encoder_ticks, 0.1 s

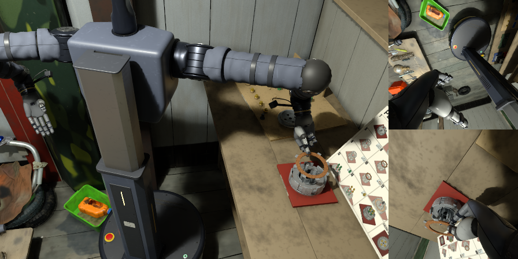R joints 51 103 -95 107 71 -87 -6, 92 -610 911, -92 -36 -18, 21 -4 -98, 0, tips 15 39 124, 17 52 126, 7 45 62, -10 43 56, -22 42 51. L joints 75 122 -126 118 106 -81 37, 11 376 912, -63 -77 -9, -1 -11 99, 96, tips 15 12 123, 21 -106 124, 4 -106 125, -13 -107 122, -28 -104 102. Torso joints 732. Base. Camera -802 -437 1798, 70 19 -69, 25 -97 -1
2629,3217,971,3261,2851,1053,1977,0,15,39,124,17,52,126,7,45,62,-10,43,56,-22,42,51,2902,3438,613,3393,3249,1125,2469,96,15,12,123,21,-106,124,4,-106,125,-13,-107,122,-28,-104,102,732,0,0,2048

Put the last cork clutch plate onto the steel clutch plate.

2620,3207,955,3247,2856,1099,1969,0,17,53,119,19,39,121,7,45,63,-10,43,56,-21,42,51,2903,3438,613,3394,3250,1124,2470,96,15,12,123,21,-106,124,4,-106,125,-13,-107,122,-28,-104,102,732,0,0,2048
